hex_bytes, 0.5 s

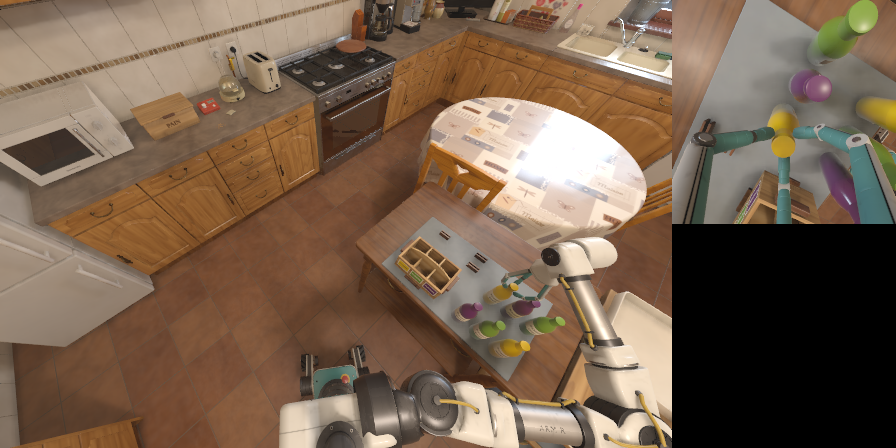R 641 818 250, -1 100 0, -75 0 -66, 27, tips 0 -20 199, 17 10 200, -17 10 200. Base. Camera 981, -1 84 54, 100 1 0

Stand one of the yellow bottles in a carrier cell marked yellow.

8007FC80D8118057FEF8680092577F69772E74696F72B748800800800
